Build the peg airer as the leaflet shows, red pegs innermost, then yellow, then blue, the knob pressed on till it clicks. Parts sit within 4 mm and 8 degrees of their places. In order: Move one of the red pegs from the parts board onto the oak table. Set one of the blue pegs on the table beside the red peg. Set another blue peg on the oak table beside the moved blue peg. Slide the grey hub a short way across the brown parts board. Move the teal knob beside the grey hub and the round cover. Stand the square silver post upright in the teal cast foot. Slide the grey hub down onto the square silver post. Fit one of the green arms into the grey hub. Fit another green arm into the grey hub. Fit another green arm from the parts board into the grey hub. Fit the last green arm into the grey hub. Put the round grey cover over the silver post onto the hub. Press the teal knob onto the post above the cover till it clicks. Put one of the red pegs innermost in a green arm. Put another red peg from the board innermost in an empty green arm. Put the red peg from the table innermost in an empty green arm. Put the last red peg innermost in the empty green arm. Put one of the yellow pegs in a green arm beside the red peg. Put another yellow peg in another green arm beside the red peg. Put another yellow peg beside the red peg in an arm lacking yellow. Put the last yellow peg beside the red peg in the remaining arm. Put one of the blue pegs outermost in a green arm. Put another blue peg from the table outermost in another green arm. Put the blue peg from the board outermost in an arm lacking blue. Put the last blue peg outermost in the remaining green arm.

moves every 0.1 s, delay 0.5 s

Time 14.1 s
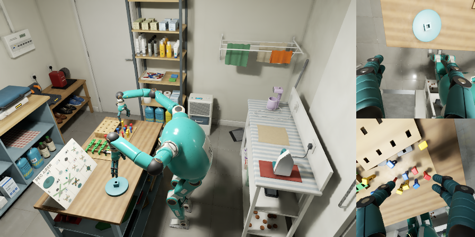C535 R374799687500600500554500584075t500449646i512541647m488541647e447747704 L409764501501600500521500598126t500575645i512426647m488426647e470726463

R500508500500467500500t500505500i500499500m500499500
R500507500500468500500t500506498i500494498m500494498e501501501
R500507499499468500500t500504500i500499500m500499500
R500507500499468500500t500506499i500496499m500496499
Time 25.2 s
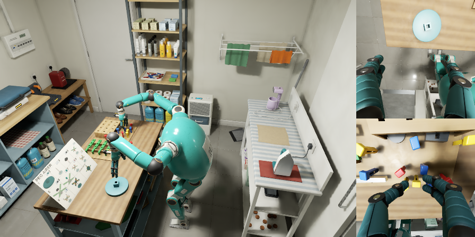C535 R375812672501600500525500597028t500477645i512522647m488522647e443752702 L409764501501600500521500598126t500575645i512426647m488426647e470726463

hold
hold
R499513500
R499525500
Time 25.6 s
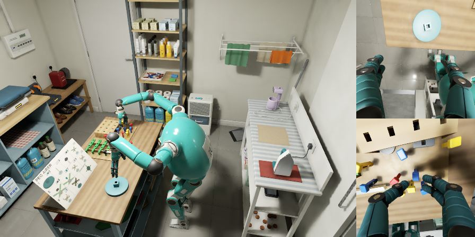C535 R373811677500600500534500594028t500477645i512522647m488522647e443751702 L409764501501600500521500598126t500575645i512426647m488426647e470726463

R500525500
R500517500500499501500
R500509500
hold
hold
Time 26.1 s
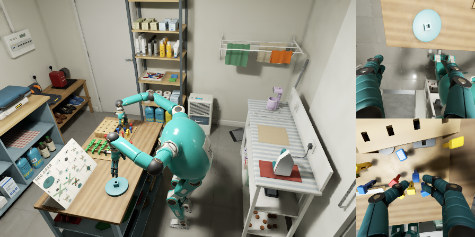C535 R373815677500600500534500594028t500477645i512522647m488522647e443752702 L409764501501600500521500598126t500575645i512426647m488426647e470726463

hold
hold
Rt500505500i500495500m500495500
hold
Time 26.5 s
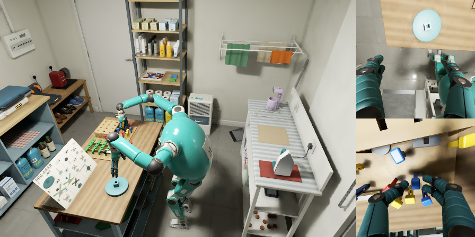C535 R373821677499600500533500594028t500477645i512522647m488522647e443756702 L409764501501600500521500598126t500575645i512426647m488426647e470726463

Rt500505500i500494500m500495500
Rt500505500i500494500m500495500
Rt500505500i500495500m500495500
Rt500503499i500497499m500498499
Rt500507497i500494498m500495498
Rt500512495i500491496m500492497
R500489500t500512495m500491497
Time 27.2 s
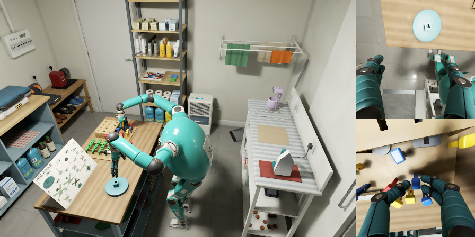C535 R372821677499600500533500594019t500481645i512518647m488518647e443756702 L409764501501600500521500598126t500575645i512426647m488426647e470726463

R500468500i500491496
R500452499t500512495i500490496m500490496
R501448499
R506455492
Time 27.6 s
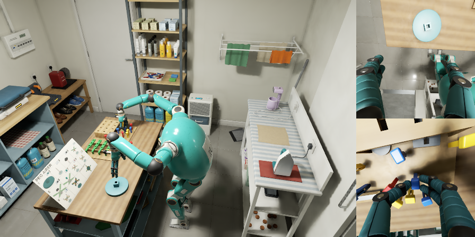C535 R372821677499600500533500594015t500483645i512515647m488515646e443756702 L409764501501600500521500598126t500575645i512426647m488426647e470726463

R515468481501498499500
R522487471501496499500
R526506465500496500500
R528520463499496500500e504502505
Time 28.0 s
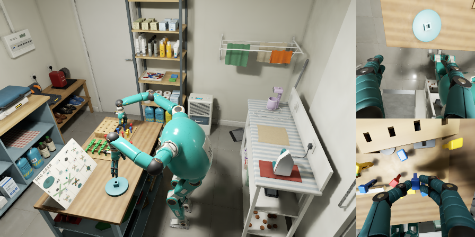C535 R373809676499600500533500594013t500485645i512515646m488515646e443751702 L409764501501600500521500598126t500575645i512426647m488426647e470726463

R529524463499495499500e501503502
R529523463499495499500
R529524462500495499500
R525526467500496499500
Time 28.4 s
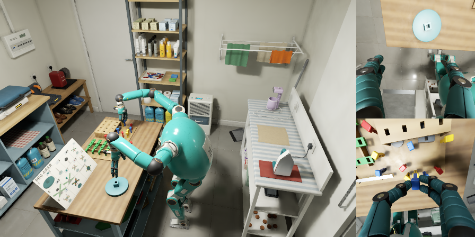C535 R378796669499600501531499595013t500485645i512515646m488515646e445744702 L409764501501600500521500598126t500575645i512426647m488426647e470726463

R519530475499497500500
R512525485
R505513494
hold
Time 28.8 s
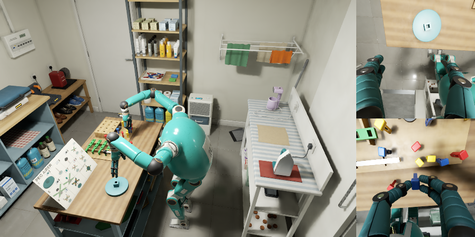C535 R390805653499600500524500597013t500485645i512515646m488515646e446746703 L409764501501600500521500598126t500575645i512426647m488426647e470726463

hold
hold
hold
hold
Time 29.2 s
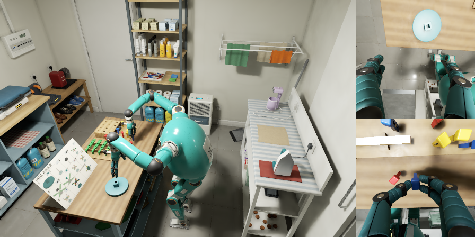C535 R398816642499600500520500598013t500485645i512515646m488515646e443750701 L409764501501600500521500598126t500575645i512426647m488426647e470726463

hold
R500502500
R500505500
R500506501501500499500
R500506501
R500508500
R500511500
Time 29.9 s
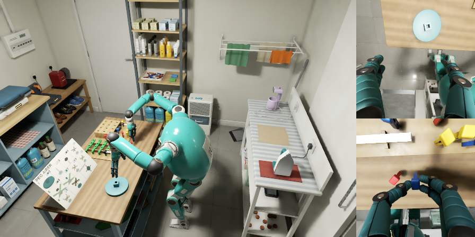C535 R399817641499600500520500598013t500485645i512515646m488515646e443751701 L409764501501600500521500598126t500575645i512426647m488426647e470726463

R500510500
R500508500
hold
hold
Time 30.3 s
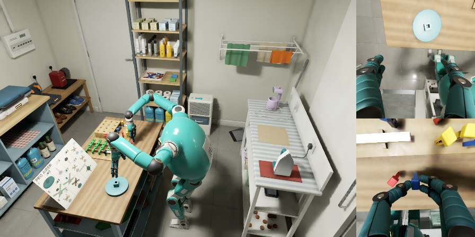C535 R399819642500600500520499598013t500485645i512515646m488515646e442752701 L409764501501600500521500598126t500575645i512426647m488426647e470726463

hold
Rt500506498i500495499m500495499
Rt500501500i500499500m500499500
Rt500498500i500502500m500502500
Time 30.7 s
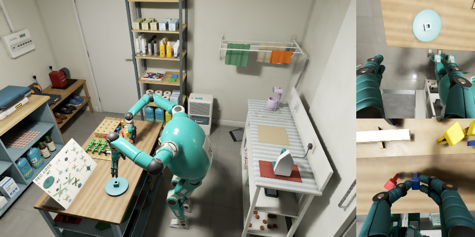C535 R399823641500600501520499598013t500485645i512515646m488515646e442754701 L409764501501600500521500598126t500575645i512426647m488426647e470726463

Rt500497500i500503500m500503500
Rt500496500i500504500m500504500
Rt500492500i500508500m500508500
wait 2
Ri500503500
Rt500499500
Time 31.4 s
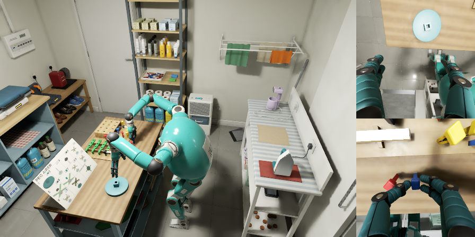C535 R399823641500600500520499598018t500482645i512517647m488517646e442754701 L409764501501600500521500598126t500575645i512426647m488426647e470726463

Rm500501500
hold
hold
hold
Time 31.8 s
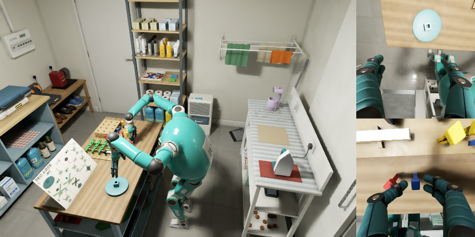C535 R399824641500600500520499598033t500475645i512524647m488524647e442754701 L409764501501600500521500598126t500575645i512426647m488426647e470726463

R500493500
R500482500
R500480500e503487501
R500489500
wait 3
R494495505500512500500t500501500i500498500m500499500
